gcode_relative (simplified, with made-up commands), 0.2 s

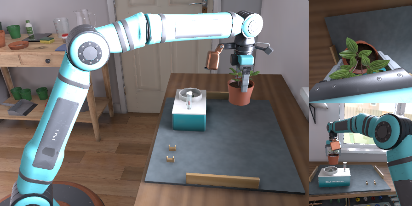R 719 520 157, 0 0 -100, 30 -95 1, 98. Camera 779 -526 633, -33 81 -48, 94 35 -6

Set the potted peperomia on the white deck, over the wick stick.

G91 G1 X-39.3 Y-7.6 Z22.3 A0.5 B0.1 C-0.5 S93.8
